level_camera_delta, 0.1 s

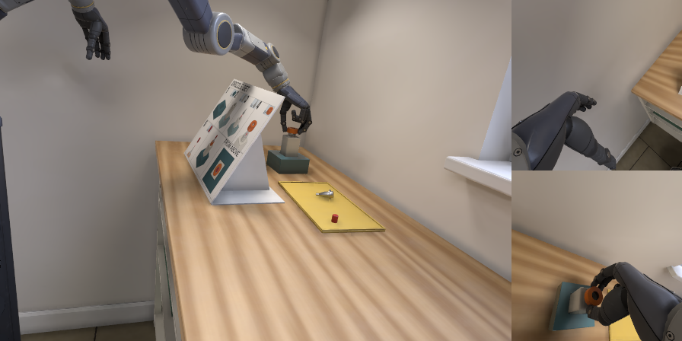R 146 208 1145, 0 100 0, 100 0 -5, 31, tips 14 22 125, 24 69 126, 6 69 125, -10 40 66, -21 39 59. L -464 54 1116, 0 100 0, -1 0 -100, 96, tips 15 12 123, 21 -106 124, 4 -106 125, -13 -107 122, -28 -104 102. Base. Camera 1184, 4 30 95, 99 -12 0

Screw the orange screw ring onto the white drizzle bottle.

R500500499500480500484t502510497i499497498m500498498r500500498l500500498 L500500499 B500500500
